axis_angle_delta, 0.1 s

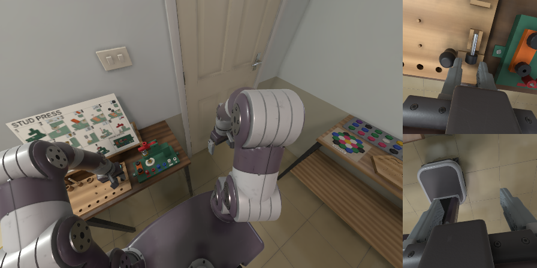R 276 -309 195, 0 0 -100, 0 -100 0, 94. L 458 188 48, 11 0 -99, 0 -100 0, 27. Base. Camera 7 -40 742, 54 -33 -77, -52 -86 0

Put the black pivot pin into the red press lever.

right position: 0.0 0.0 0.0
left position: 0.0 0.0 -0.3; rotation: -0.24 0.97 0.01 0.1
base: 0.0 0.0 0.0
